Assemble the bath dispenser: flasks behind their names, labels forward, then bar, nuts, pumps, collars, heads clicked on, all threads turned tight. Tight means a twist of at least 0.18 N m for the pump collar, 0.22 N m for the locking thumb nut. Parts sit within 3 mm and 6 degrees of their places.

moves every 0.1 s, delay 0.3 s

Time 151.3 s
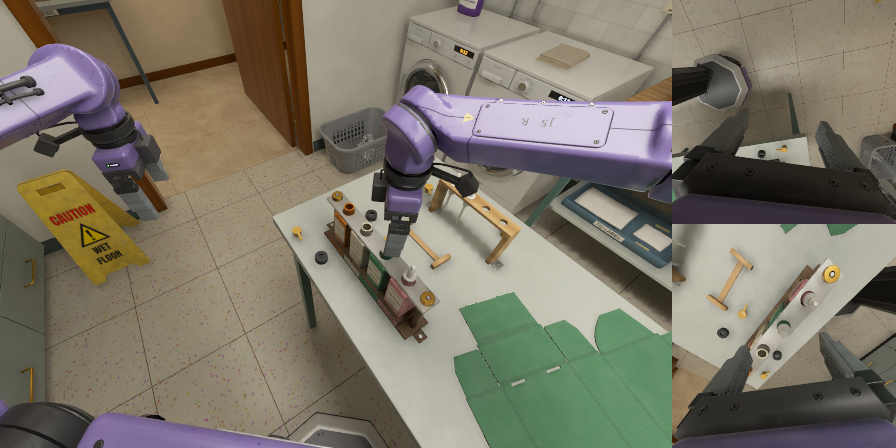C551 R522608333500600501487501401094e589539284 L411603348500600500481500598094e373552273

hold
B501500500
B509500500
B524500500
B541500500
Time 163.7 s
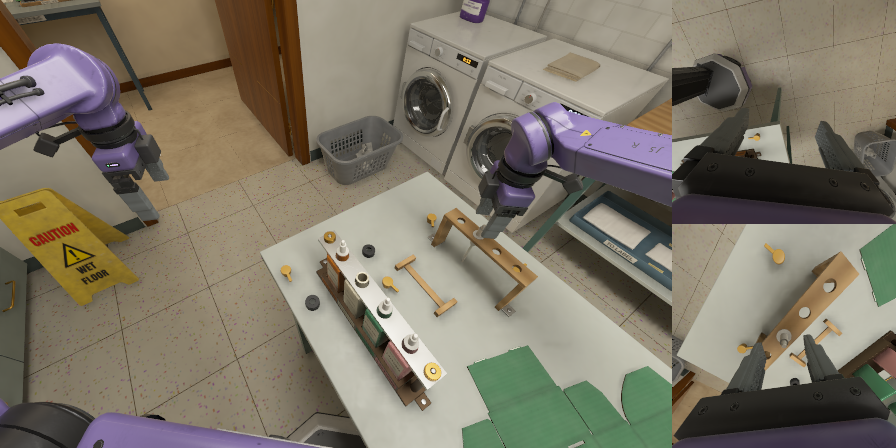C551 R576624348500600499487499401054e609549274 L411603348500600500481500598094e373552273

hold
R500500500500500501468
hold
hold
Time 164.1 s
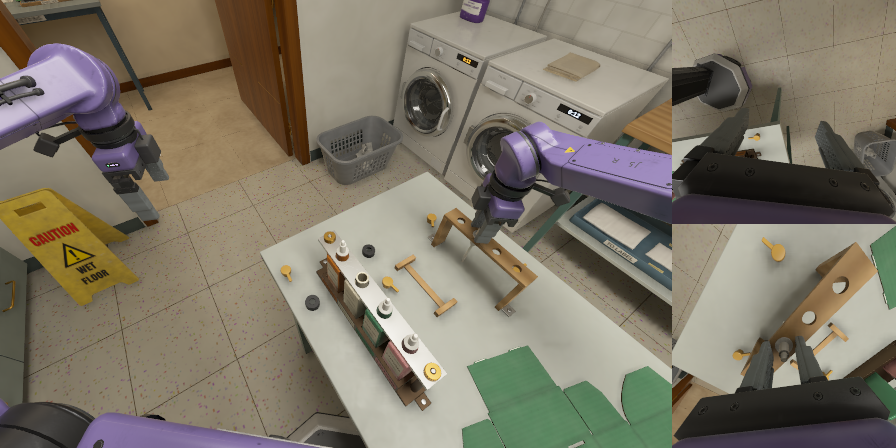C551 R576631348501600499487500401033e609552275 L411603348500600500481500598094e373552273

hold
hold
hold
R500487499
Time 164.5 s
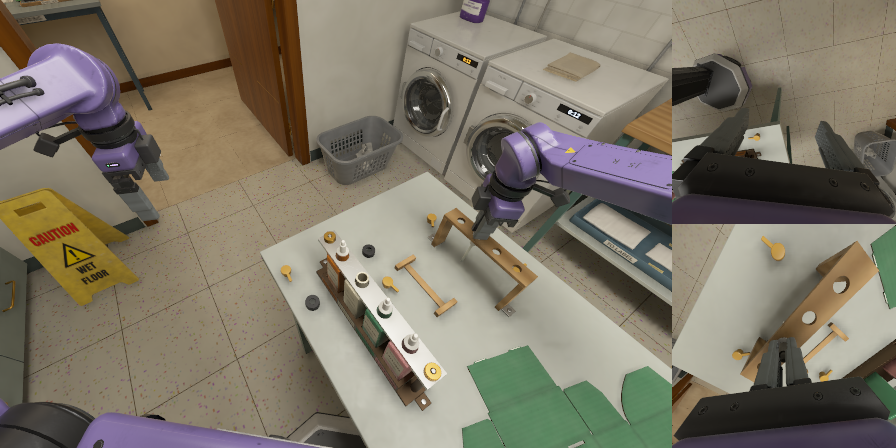C551 R576631348500600499488499401011e609552275 L411603348500600500481500598094e373552273

R500472500
R500450500
R500434499
R500421499500500499500
R498416499
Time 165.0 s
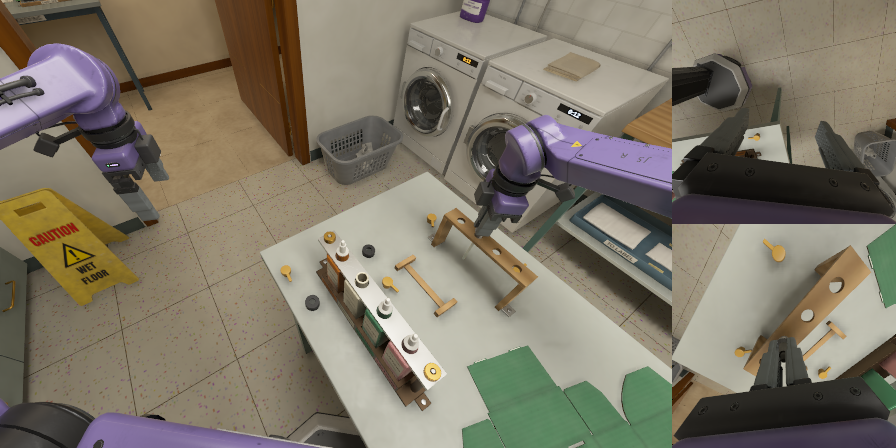C551 R576626348500600500487500401011e609551274 L411603348500600500481500598094e373552273

R493416497
R485422493
R465444484
R444468475
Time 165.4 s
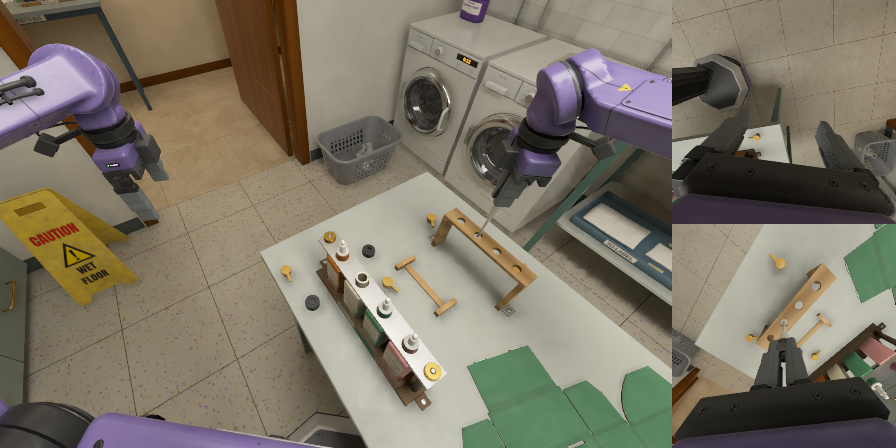C551 R576605348501600500487500401011e607542270 L411603348500600500481500598094e373552273

R429488468
R423497465e484487502
R421500464e481487505
R421501464
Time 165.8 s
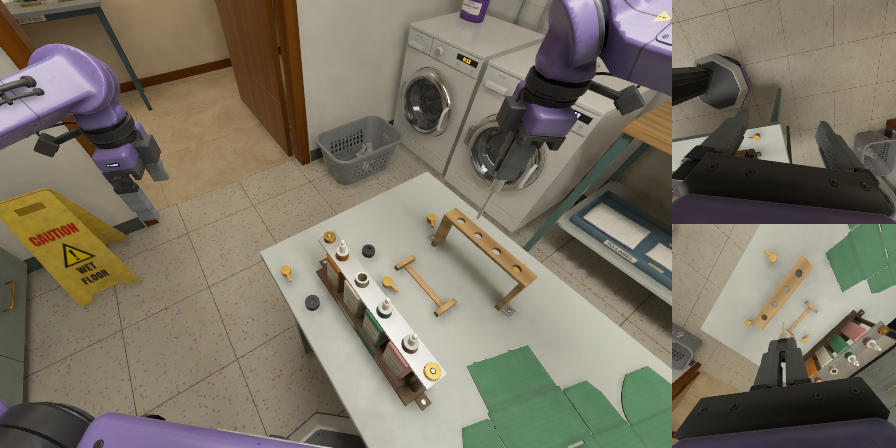C551 R563583342501600500487500401011e602533268 L411603348500600500481500598094e373552273

R421501464
R422502464
R425508465
R432515468
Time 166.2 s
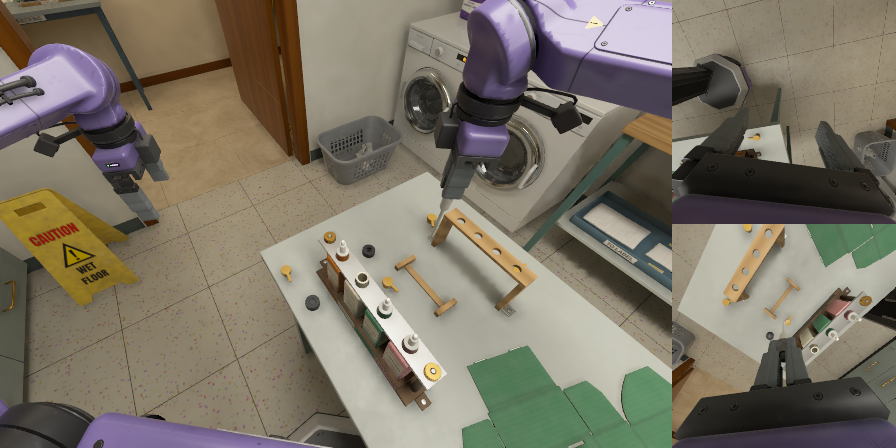C551 R541583332502600500487500401011e596528269 L411603348500600500481500598094e373552273

R451523477
R471527487
R488522495
R497513499
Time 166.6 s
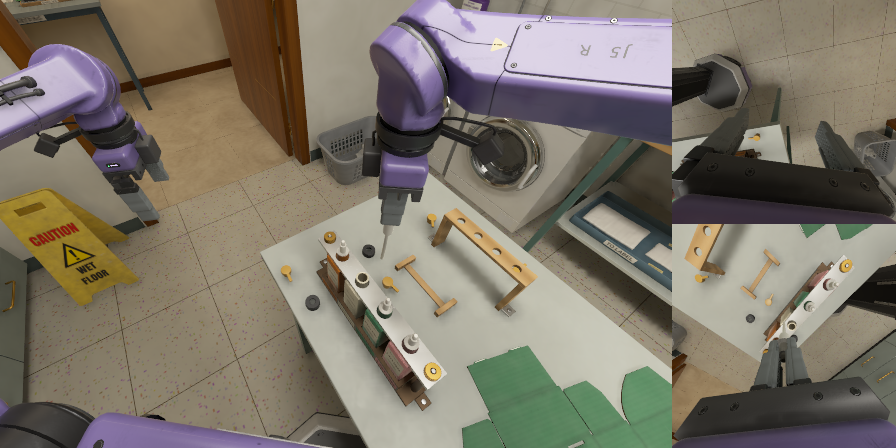C551 R514586320502600500487500401011e585525274 L411603348500600500481500598094e373552273

hold
hold
hold
R499512500
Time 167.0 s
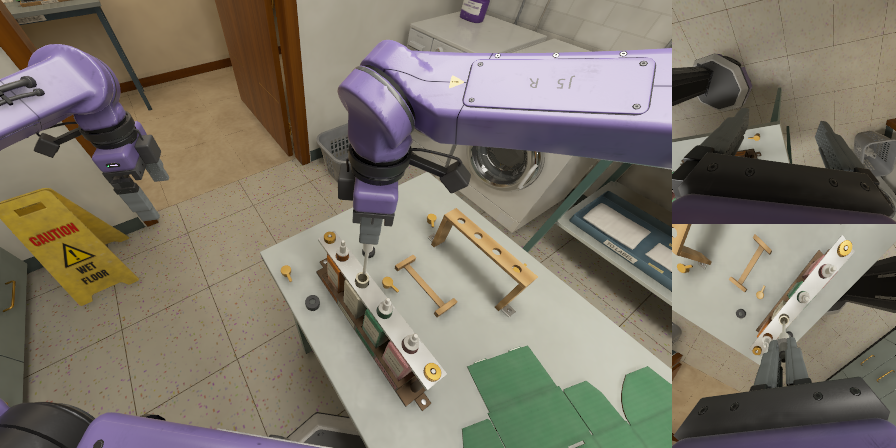C551 R509592317501600500487500401011e582527278 L411603348500600500481500598094e373552273

R499525501
R499540501
R499546500
R500548500
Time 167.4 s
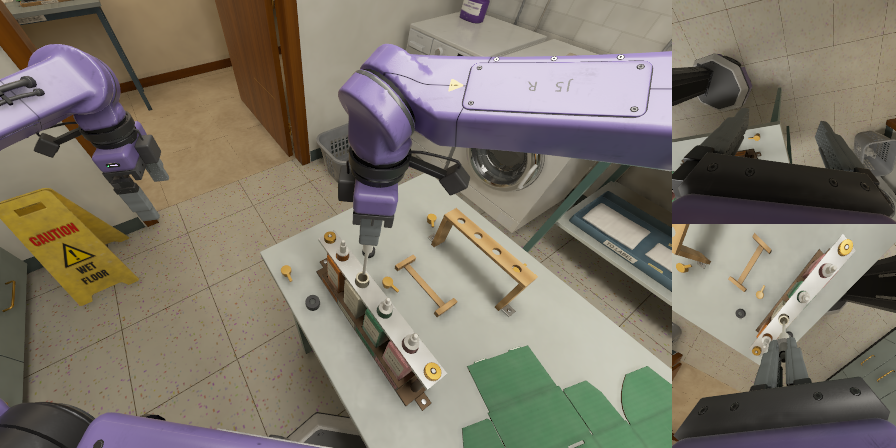C551 R509594318501600500487500401011e582528278 L411603348500600500481500598094e373552273

R500545499
R500537499
R500527499
R500521500
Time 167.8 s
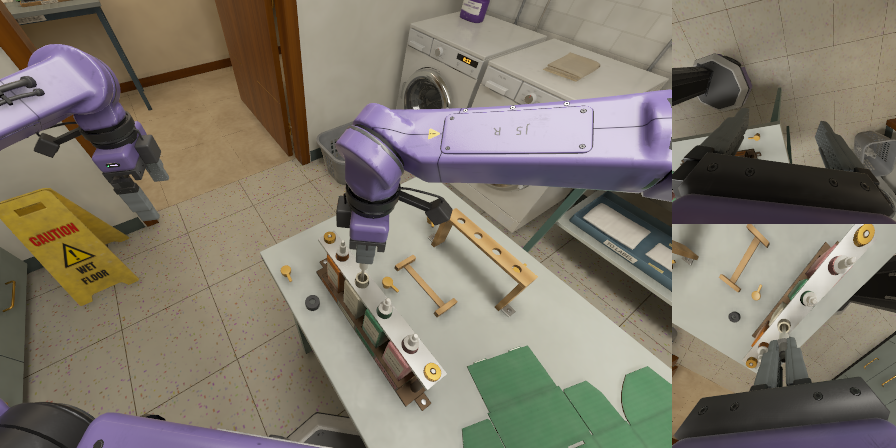C551 R509609318501600499487500401011e582532282 L411603348500600500481500598094e373552273

R500519500
R500520500
R500520500
R500515500
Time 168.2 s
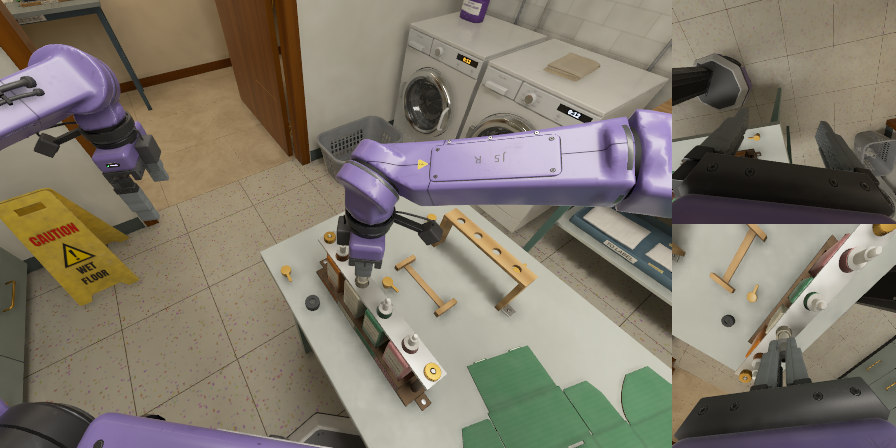C551 R509618318501600500487500401011e581537286 L411603348500600500481500598094e373552273

hold
hold
hold
R500500500500500500516
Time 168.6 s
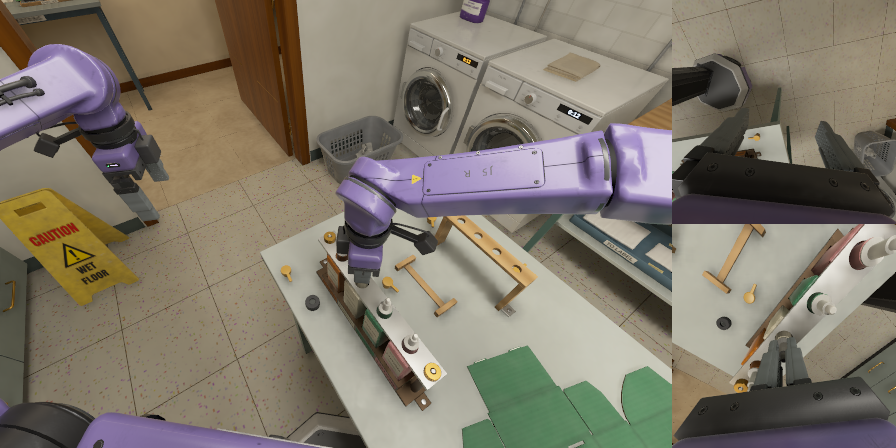C551 R509624318501600500487500401011e581539288 L411603348500600500481500598094e373552273

hold
hold
hold
R501498499
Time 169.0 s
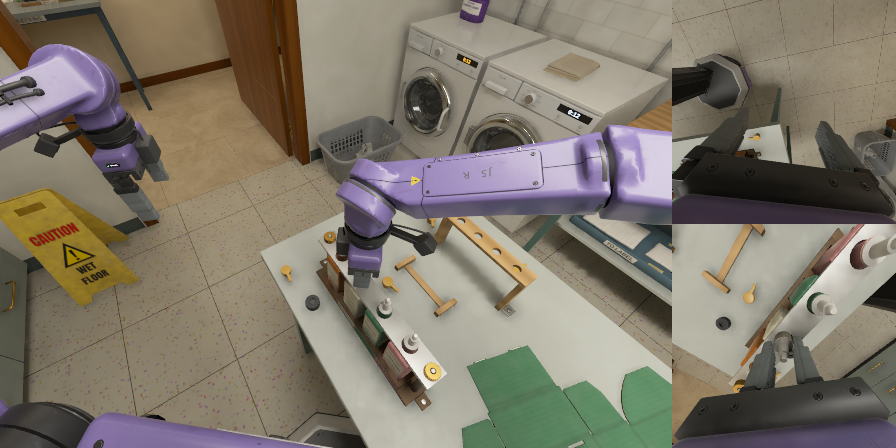C551 R509624318501600500487500401027e581540288 L411603348500600500481500598094e373552273

R500488499
R501476501500499500540
R502465508500491500540
R505460518500480500540
R508467533500464500537
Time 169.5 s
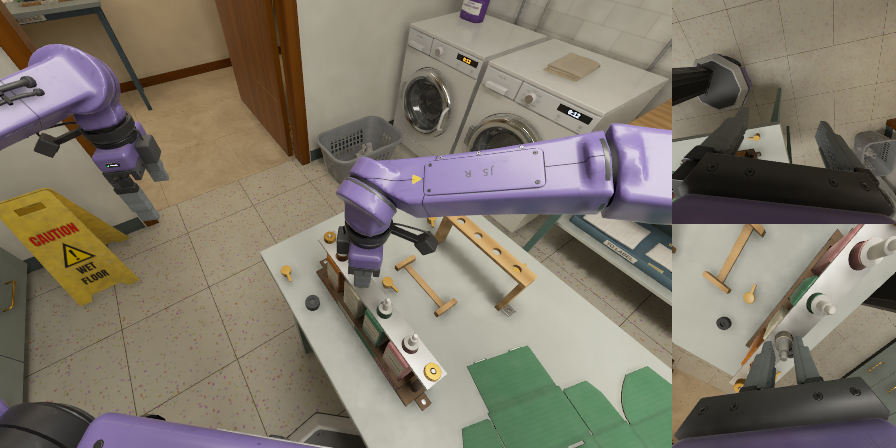C551 R509624317501600500487500401027e581539288 L411603348500600500481500598094e373552273

R510479545500453500500
R513492554500445500500
R513500557500442500500
R513509553500441501500
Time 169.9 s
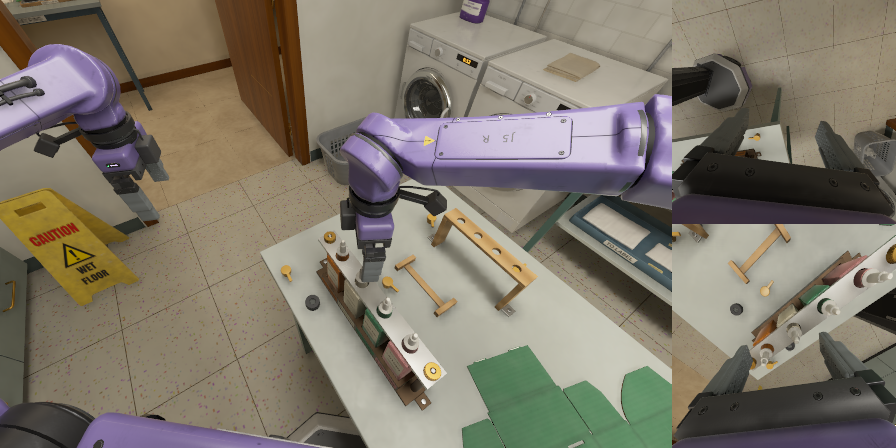C551 R510611324501600500513500401094e581536285 L411603348500600500481500598094e373552273

R511518546501441501500
R509530536501442500500
R507540529501442500500
R505550522501441500500
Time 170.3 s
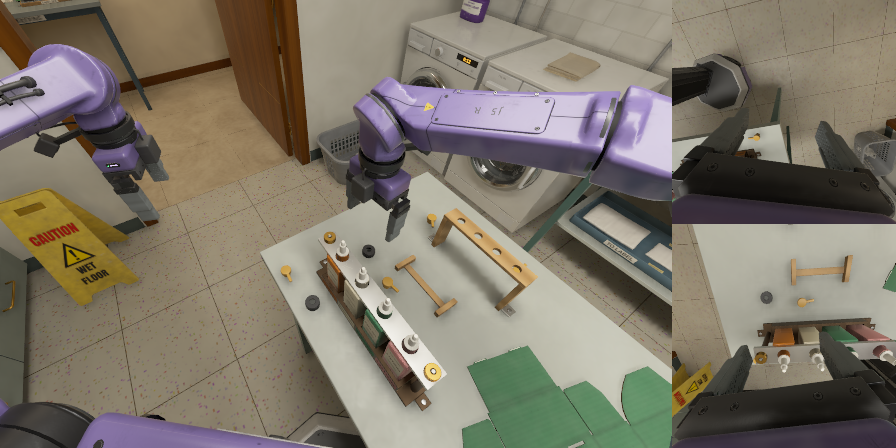C551 R514611342500600500570500429094e578540289 L411603348500600500481500598094e373552273

R504557517500441500500
R503561513501441500500
R503560511501443500500
R502553509501450500500
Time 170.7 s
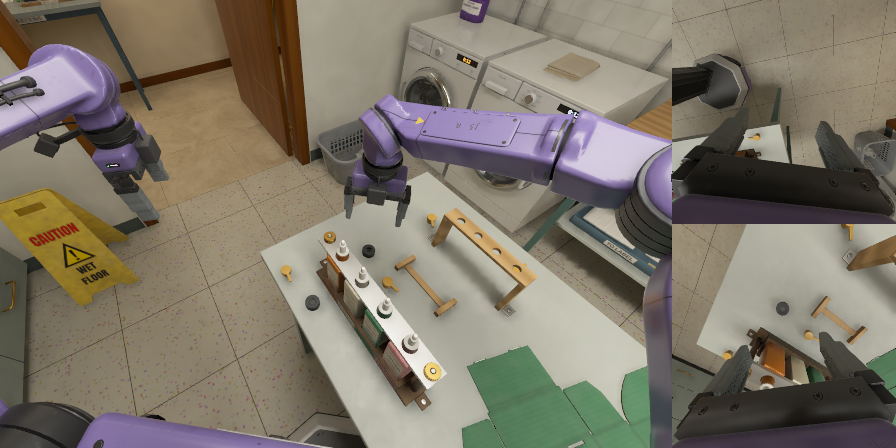C551 R517624352500600500599500487094e575548294 L411603348500600500481500598094e373552273

R502542508500460500500
R501526505500474500500
hold
R500504500
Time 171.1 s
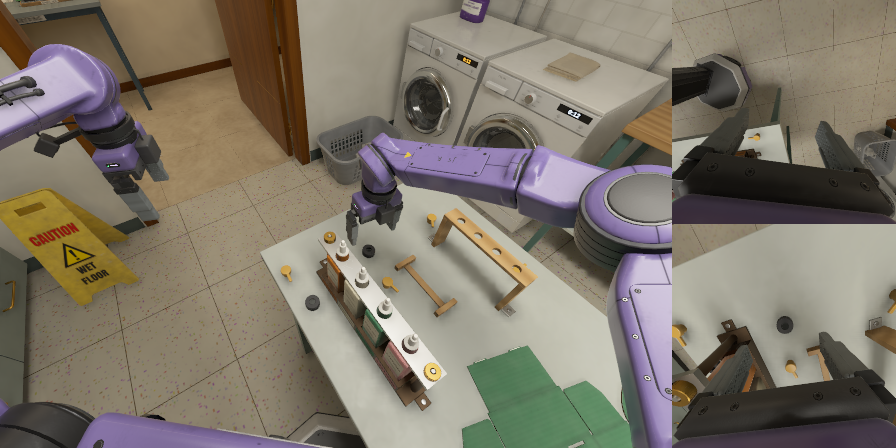C551 R518643355500600500588500547094e573559298 L411603348500600500481500598094e373552273

hold
hold
R500509500500500501468
R500519500500500501460
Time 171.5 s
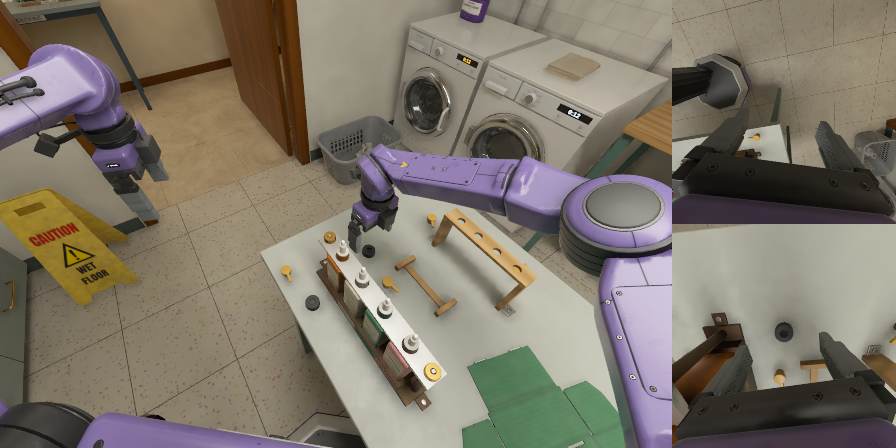C551 R518648356500600500579500561094e571563299 L411603348500600500481500598094e373552273

R501530500500500500460
R501535499501501500490
R500533499
R500528499
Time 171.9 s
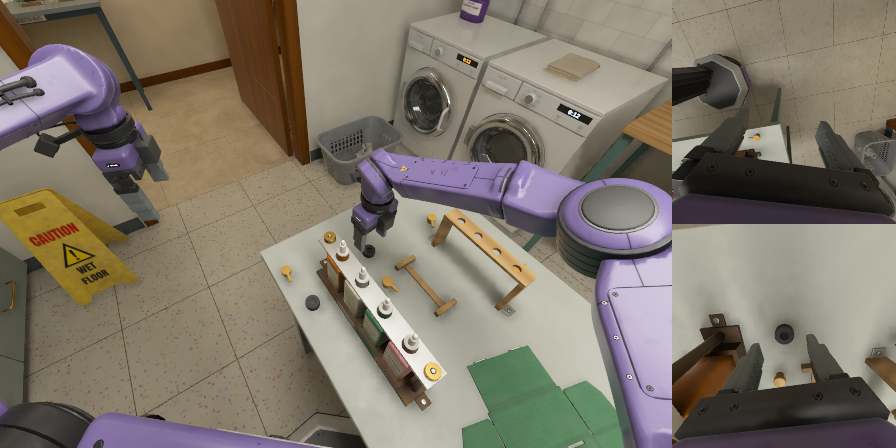C551 R518651356500600500579500561052e571565299 L411603348500600500481500598094e373552273

R500517500500500500500
R500509500
hold
R500500500500500500460
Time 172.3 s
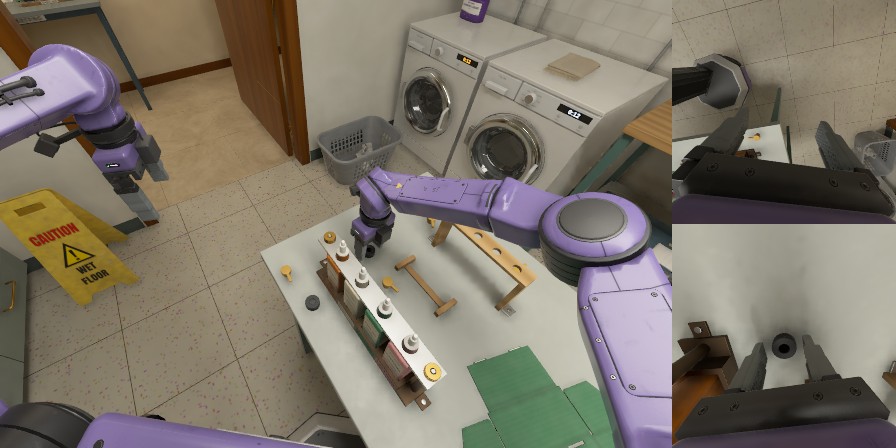C551 R518662356500600500579500561051e570571300 L411603348500600500481500598094e373552273

R500499500500500500460
R500499500500500500460
R500500500500500500490
R500500500500500500490
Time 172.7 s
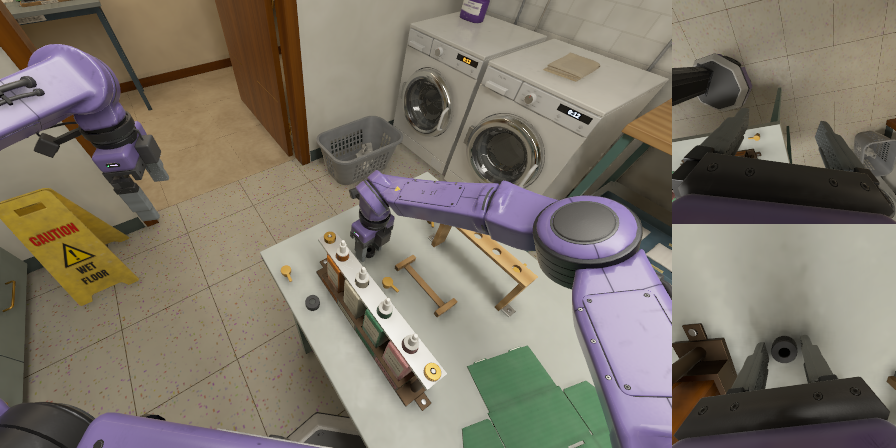C551 R518663356500600500579500561046e569573300 L411603348500600500481500598094e373552273

R500500500500500500490
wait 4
R500489500500499500500
R500477499500496500500
R499459498500484500500e505470496
R498445496500470500500e507464494
R497431495500456500500
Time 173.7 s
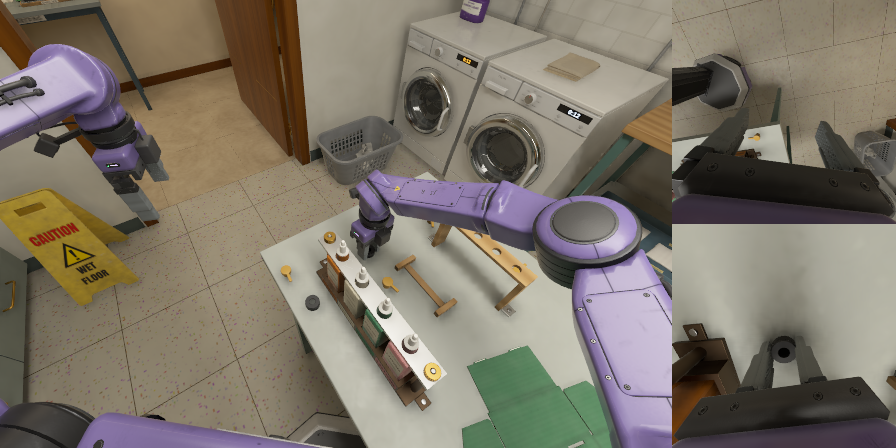C551 R518663356500600500579500561032e569572300 L411603348500600500481500598094e373552273

R496423494500448500500
R495421492499444500500
R492425488499443500500
R487434481499442500500
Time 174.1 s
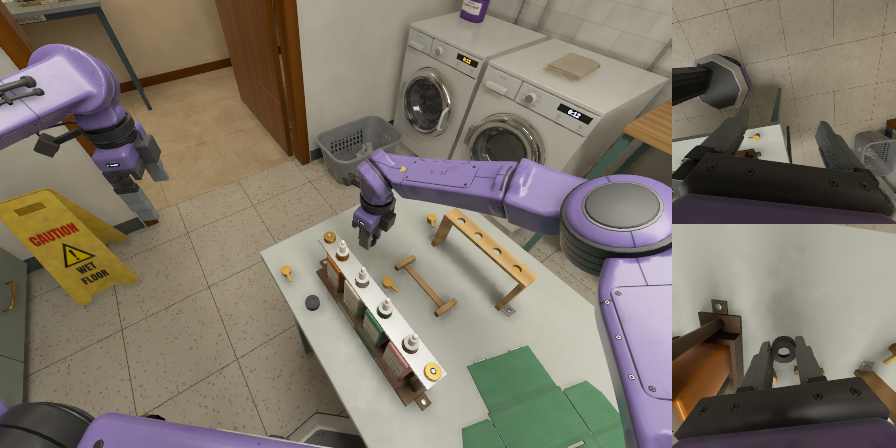C551 R517650356500600501565500576032e572562299 L411603348500600500481500598094e373552273

R480444473499442500500
R473458463500442500500
R468471456500445500500
R470484457500454500500
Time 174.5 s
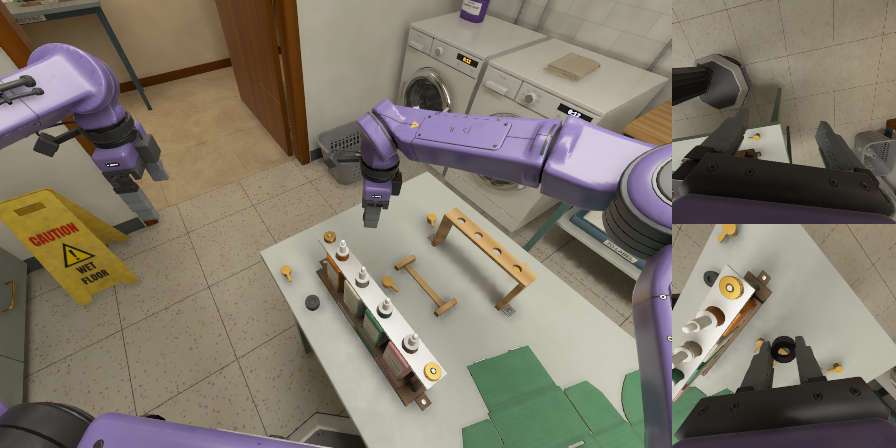C551 R515622352499600500500500600032e574549294 L411603348500600500481500598094e373552273

R476493465499466500500
R485498479499480500500
R493500490
R498500497
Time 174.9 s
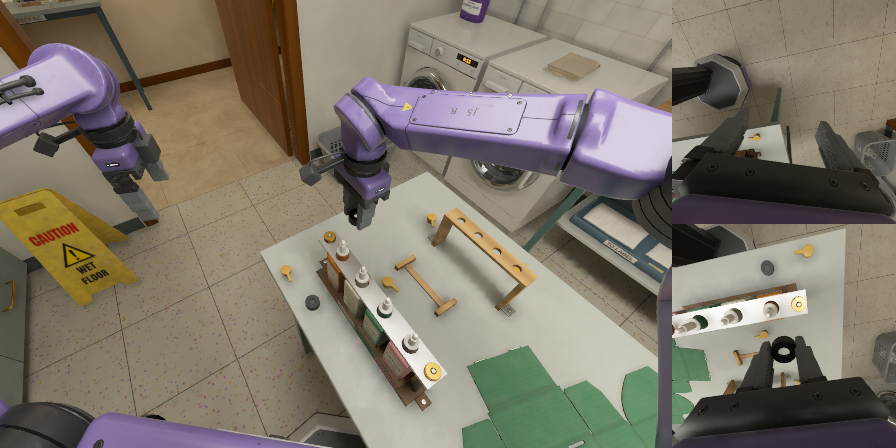C551 R506610339499600500441499581032e573541291 L411603348500600500481500598094e373552273

hold
hold
R497507497
R495515495
